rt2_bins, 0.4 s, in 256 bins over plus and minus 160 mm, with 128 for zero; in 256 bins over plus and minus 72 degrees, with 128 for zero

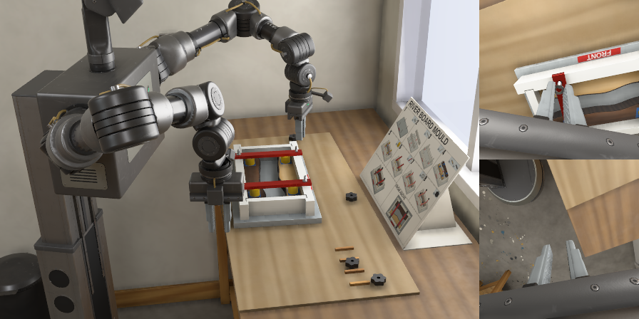R 402 -284 1136, 0 0 -100, 99 14 0, 23. L 490 432 1028, 1 0 -100, -19 -98 0, 14. Base. Camera 715 -1441 1904, -20 87 -45, 98 20 -4

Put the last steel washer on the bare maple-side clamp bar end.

0 128 128 128 128 128 128 202 122 127 127 128 128 128 254 128 128 128
